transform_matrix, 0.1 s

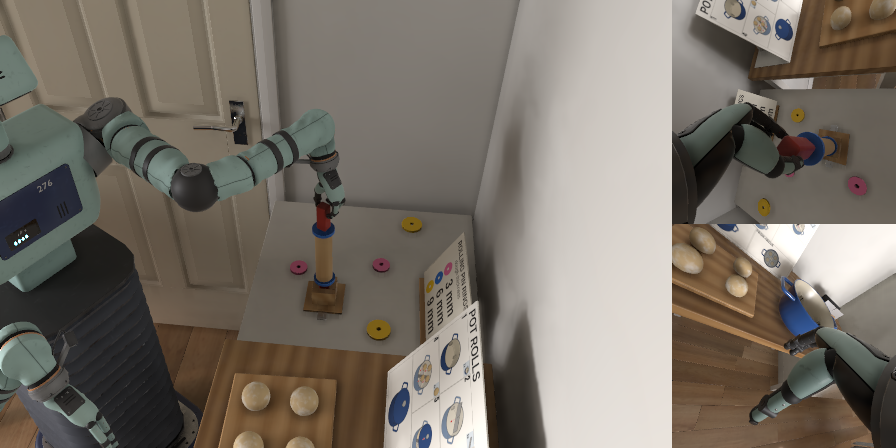R 427 -190 242, 0 0 -100, 100 0 0, 81, tips 13 -10 103, 18 89 104, 3 90 105. L 452 451 317, -34 5 -94, -93 12 34, 14, tips 13 -21 104, 14 -56 105, 5 -37 54. Base. Camera 1090 -381 1262, -43 59 -69, 81 59 0
right matrix: 0.000 1.000 -0.002 0.427 1.000 0.000 0.000 -0.190 0.000 -0.002 -1.000 0.242; gripper: 0.081; thumb: 0.013 -0.010 0.103; index: 0.018 0.089 0.104; middle: 0.003 0.090 0.105
left matrix: -0.126 -0.933 -0.338 0.452 -0.992 0.116 0.050 0.451 -0.007 0.341 -0.940 0.317; gripper: 0.014; thumb: 0.013 -0.021 0.104; index: 0.014 -0.056 0.105; middle: 0.005 -0.037 0.054
base: 0.000 0.000 0.000

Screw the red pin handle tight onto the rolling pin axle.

right matrix: 0.000 1.000 -0.003 0.427 1.000 0.000 -0.001 -0.190 -0.001 -0.003 -1.000 0.242
left matrix: -0.577 -0.767 -0.280 0.450 -0.817 0.545 0.192 0.450 0.006 0.339 -0.941 0.317; gripper: 0.000; thumb: 0.014 -0.040 0.098; index: 0.016 -0.036 0.098; middle: 0.005 -0.038 0.053
